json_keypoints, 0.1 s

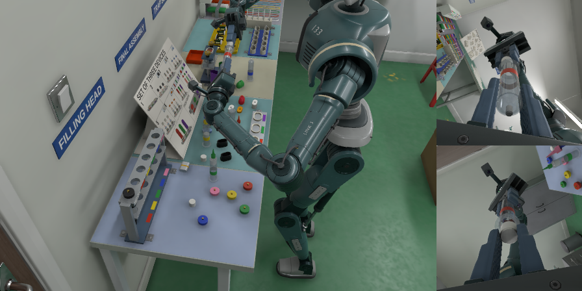R 395 -55 351, -1 98 -21, -19 -21 -96, 20. L 396 61 330, -2 -98 21, -51 19 84, 25. Base. Camera 246 1145 991, 11 -72 -69, -99 -16 0
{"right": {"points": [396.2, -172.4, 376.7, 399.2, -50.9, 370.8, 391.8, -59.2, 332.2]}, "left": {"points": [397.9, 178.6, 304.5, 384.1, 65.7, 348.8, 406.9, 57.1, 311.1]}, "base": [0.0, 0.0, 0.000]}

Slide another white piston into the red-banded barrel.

{"right": {"points": [395.0, -158.5, 377.1, 397.5, -37.8, 367.5, 391.5, -44.4, 336.5]}, "left": {"points": [397.8, 178.5, 304.6, 386.5, 64.7, 344.8, 404.4, 57.9, 315.2]}, "base": [0.0, 0.2, 0.000]}
